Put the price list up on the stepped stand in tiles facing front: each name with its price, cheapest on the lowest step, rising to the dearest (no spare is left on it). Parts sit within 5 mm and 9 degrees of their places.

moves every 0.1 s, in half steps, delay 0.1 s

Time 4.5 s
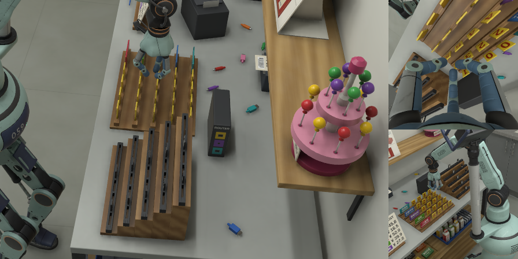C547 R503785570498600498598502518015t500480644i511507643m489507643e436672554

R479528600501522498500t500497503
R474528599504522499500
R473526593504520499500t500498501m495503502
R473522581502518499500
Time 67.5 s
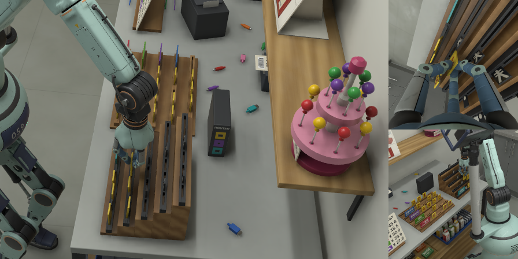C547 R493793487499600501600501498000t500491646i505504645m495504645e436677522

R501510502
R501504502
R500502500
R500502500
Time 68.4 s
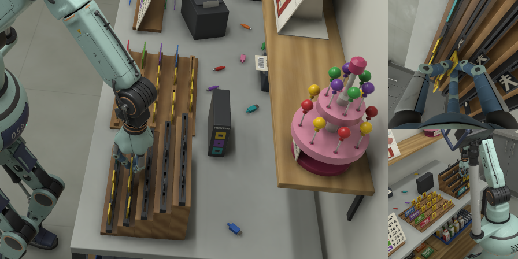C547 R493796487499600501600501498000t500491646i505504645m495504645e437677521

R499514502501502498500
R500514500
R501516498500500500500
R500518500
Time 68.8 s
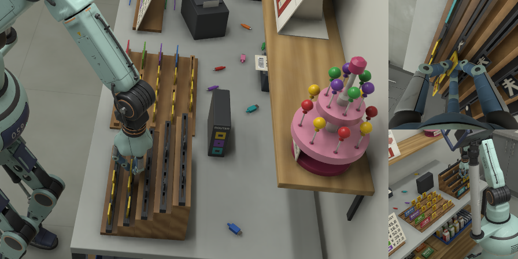C547 R493799487500600501600500497000t500491646i505504645m495504645e438679521

R500516500
R500512500
hold
hold
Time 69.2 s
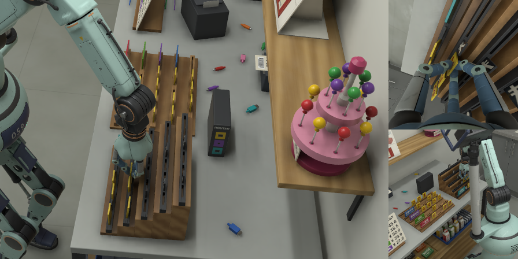C547 R493802487500600501600500497000t500491646i505504645m495504645e440680520

hold
Rt500514492i483489488m517489488
Rt500499500i499500500m501500500
R500498500t500498500i502501500m498501500
Rt500496500i503502500m497502500
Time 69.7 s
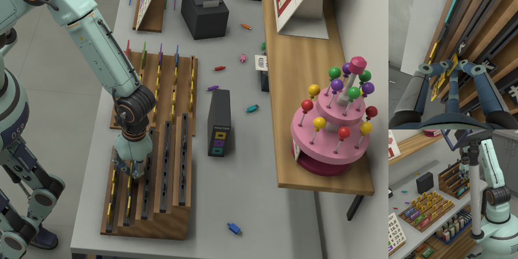C547 R493801487500600501600500497002t500489647i506505646m494505646e439680520

Rt500491500i509505500m490505500
R500494500t500487499i511506500m488506500
R500478500t500491500i510505501
R501462504t500496500i507503500m493503500
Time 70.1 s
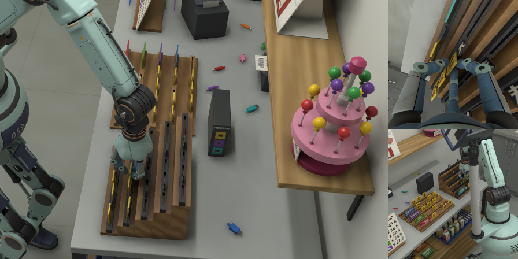C547 R493800487500600501600500497022t500478646i515510646m485510646e439679521

R501448527
R503444555t500501500i502500500
R501464583
R497492599
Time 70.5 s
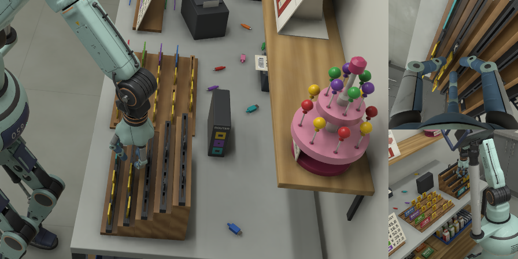C547 R494790495500600501600500497030t500477646i519511646m480512646e433673528

R491506607
R487510606
R484508604
R482508605
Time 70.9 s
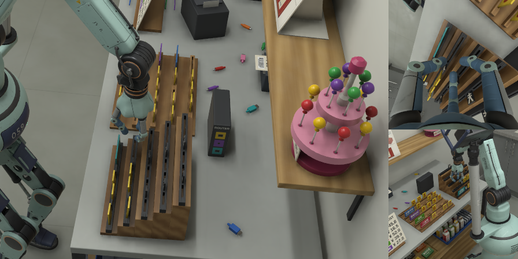C547 R492791518500600500600500497030t500477646i520511646m480512646e430669536

R485508606
R489510605
R493510604502502499500
R499508604
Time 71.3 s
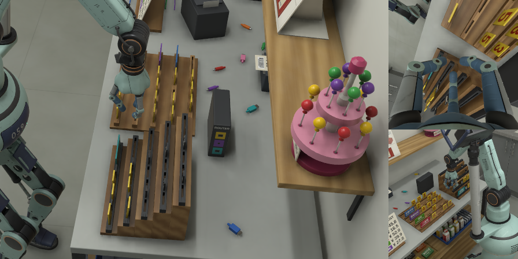C547 R488793541500600500600500497030t500477646i520511646m480512646e428668544

R507508604
R514510606
R524510604
R529510602
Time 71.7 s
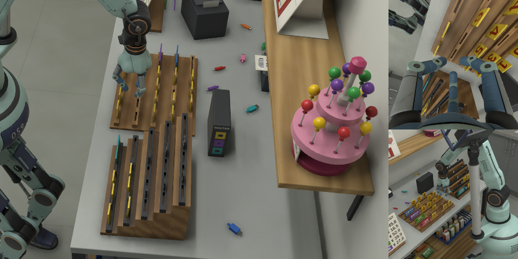C547 R490795564500600500600500497030t500477646i520511646m480512646e433670552

R536508602
R539508599
R541510599
R541510599
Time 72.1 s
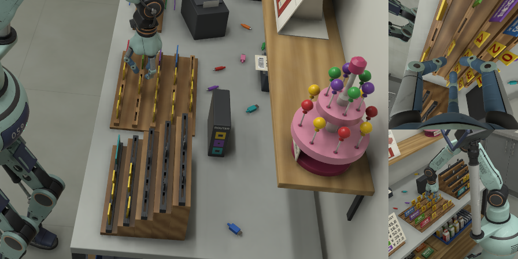C547 R498796585500600500600500497030t500477646i520511646m480512646e441676562

R539508599
R535510598
R528512596
R522516589
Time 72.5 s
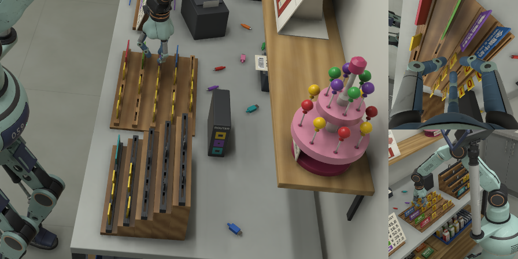C547 R507799607500600500600500496030t500477646i520511646m480512646e448685573

R514520563
R507524531
R503518512
R501510504
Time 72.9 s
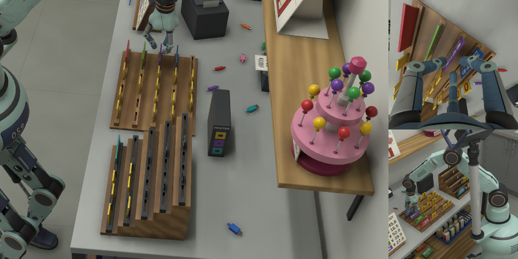C547 R509803618500600500600500497030t500477646i520511646m480512646e451690579

hold
R500502500
hold
hold
hold
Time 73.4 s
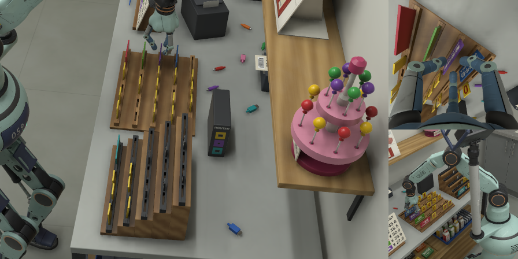C547 R509804619500600501600500497030t500477646i520511646m480512646e451690579

R499510498498502501500t500504500i496498500m503498500
R499522498
R500528500t500504500i496498500m503498500
R500526500t500504500i496498500m503498500
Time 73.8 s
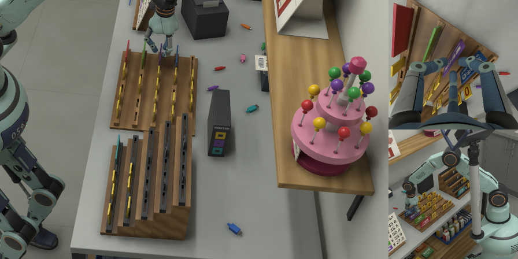C547 R509808618500600500600500496023t500481646i517510646m483510646e452692580

R500520500t500504500i496498500m503498500
R500514500t500504500i496498500m503498500
Rt500504500i496497500m504498500
Rt500504500i496497500m504498500
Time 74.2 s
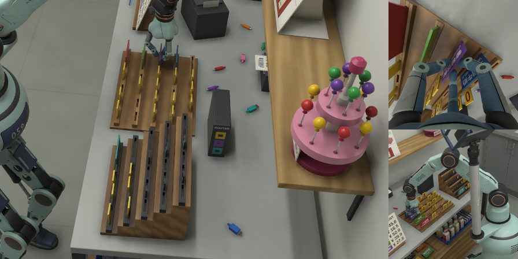C547 R509811618500600500600500496014t500485646i512507647m486508646e453694581

Rt500504500i496497500m504498500
Rt500504500i495498500m504498500
Rt500499500i499500500m504498500
Rt500499500m504497500
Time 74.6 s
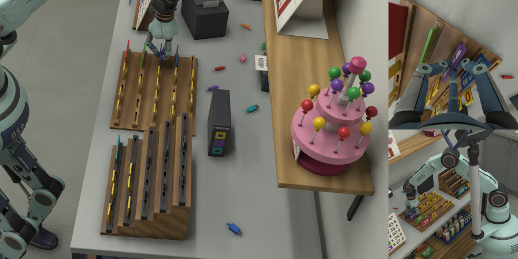C547 R509811618500600500600500496007t500488647i509506647m490506647e453694581

Rm504497500
Rm504497500
R500494500i499499499
R499476498t500511495i486492492m513492491
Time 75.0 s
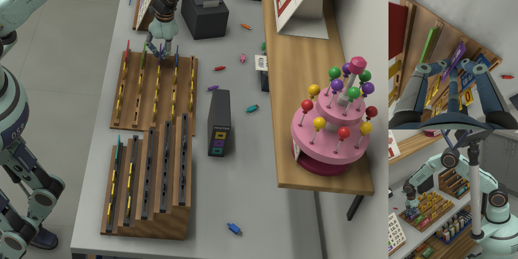C547 R509810618500600500600500496006t500486647i509506647m493504647e453694580

R499456496t500522487i475485480m524486479
R498432486t500528481i468481471m531482469
R496416472t500526482i470482472
R493418446m530482471
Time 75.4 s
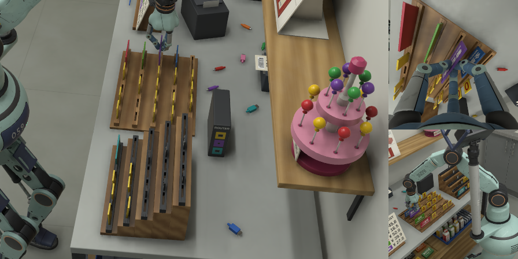C547 R509797615500600500600500496000t500490645i505504645m496503645e448686576

R489430424i471483473
R485452406
R485470396
R485486392
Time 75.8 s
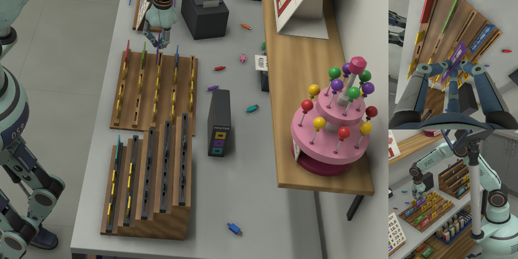C547 R506786596500600500600500496000t500490645i505504644m496503645e440676564

R485496392
R485502392498498501500
R485506392
R485508390
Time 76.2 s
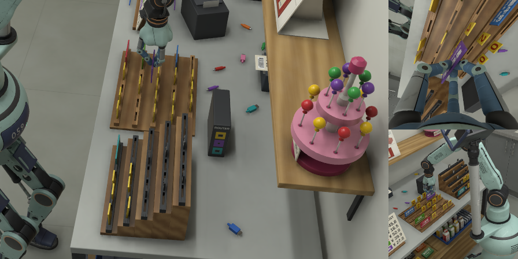C547 R502786572500600500600500497000t500490645i505504644m496503645e435671554

R485506392
R483506390
R483508392498498501500
R485508392
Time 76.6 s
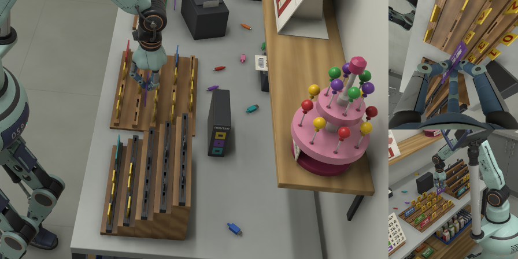C547 R499787549500600501600500497000t500490645i505504644m496503645e432669546

R485506390
R485506390
R483508392
R486514400
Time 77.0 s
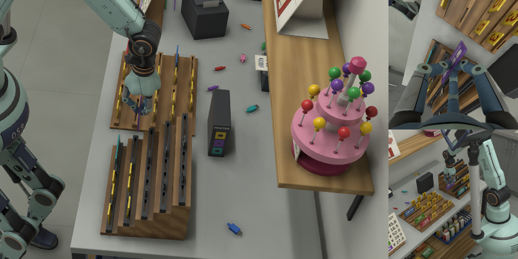C547 R495789525500600501600500498000t500490645i505504644m496503645e431669538

R487520412
R493526448
R499526482
R499520498
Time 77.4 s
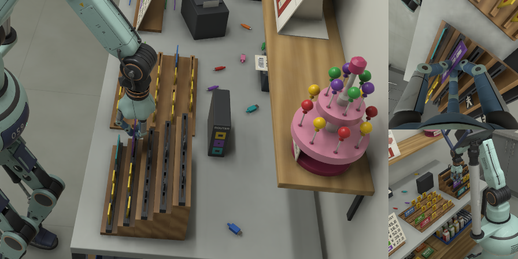C547 R494794513500600501600500498000t500490645i505504644m496503645e434672533

R500512500
R500506500
hold
R500500500
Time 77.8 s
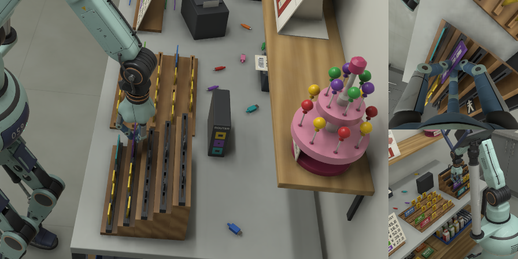C547 R493796513500600500600500498000t500490645i505504644m496503645e435673533

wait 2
R502502499502498501500
R504504499504496501500
R504506499504498501500
R500510500
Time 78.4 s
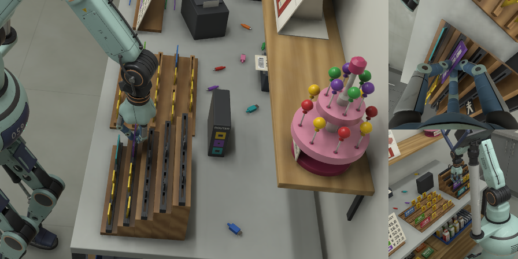C547 R494796513499600502600501499000t500490645i505504644m496503645e436673532

R500512500502500499500
R500512500
R500516500
R500518500
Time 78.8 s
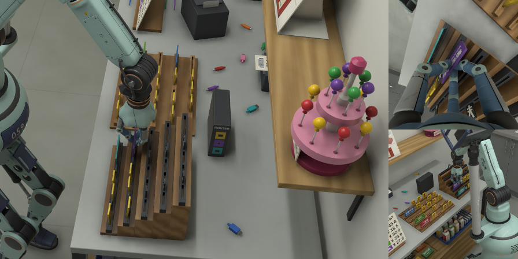C547 R494799513499600503600501499000t500490645i505504644m496503645e437675531

R500514500
R500510500
R500506500
hold
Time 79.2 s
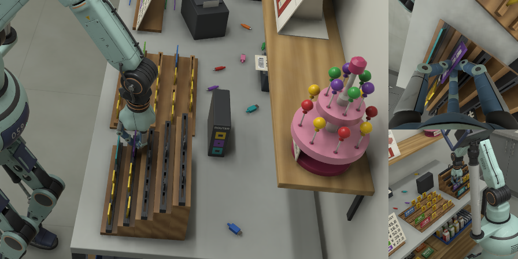C547 R494802513499600503600501499000t500490645i505504644m496503645e439676530

hold
Rt500513493i484490489m517490488
Rt500500499i499500500m501500500
Rt500498500i502501500m498501500
R500500500t500496500i503502500m497502500
